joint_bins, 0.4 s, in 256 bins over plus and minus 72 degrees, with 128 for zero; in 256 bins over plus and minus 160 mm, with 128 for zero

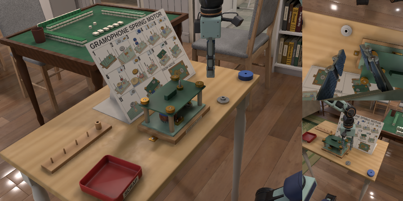R joints -20 26 -62 114 27 56 114, 388 -221 143, 0 -2 -100, -19 98 -2, 42. Torso joints 278. Camera 189 698 611, 36 -77 -53, -92 -37 -10

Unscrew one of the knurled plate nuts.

109 131 120 129 133 130 167 77 128
